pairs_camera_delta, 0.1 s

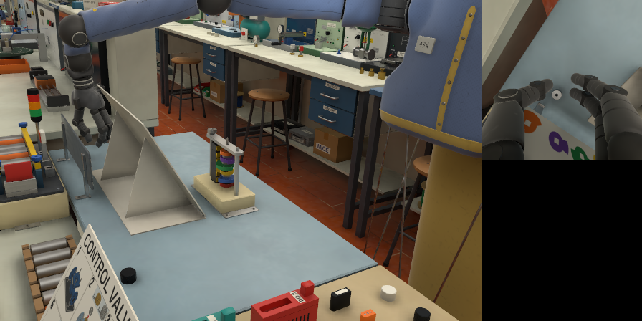R -476 -74 1524, 3 87 49, 90 19 -40, 31, tips 0 -28 176, 15 26 178, -15 26 178. Base. Camera 567, 3 -93 -37

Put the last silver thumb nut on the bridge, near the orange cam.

position x=-10 y=+6 z=-8 rotation rx=-3.4 ry=+13.1 rz=+7.3 grip=+1 thumb thumb_x=+0 thumb_y=+0 thumb_z=+0 index index_x=+0 index_y=+0 index_z=+0 middle middle_x=+0 middle_y=+0 middle_z=+0 | base forward=+0 left=+0 turn_left=+0.0
